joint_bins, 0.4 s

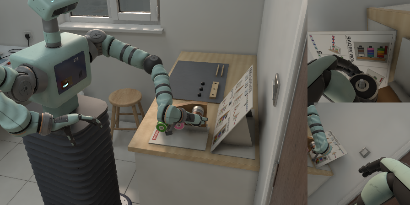R joints 9 137 -30 127 -113 -39 -121, 398 -304 339, 35 36 -87, 61 61 50, 81, tips 13 -10 103, 18 89 104, 3 90 105. L joints 78 23 -87 65 74 -127 104, 585 194 125, -13 77 -62, -97 -22 -7, 50, tips 12 -8 104, 17 -71 106, 4 -71 105. Torso joints 291. Base. Camera 936 -853 875, -41 76 -51, 89 45 -5

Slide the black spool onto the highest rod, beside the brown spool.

128 128 128 128 128 128 128 255 128 128 128 128 128 128 128 128 128 128 128 128 128 128 128 128 179 128 134 128 128 123 128 128 124 128 128 128 128 128
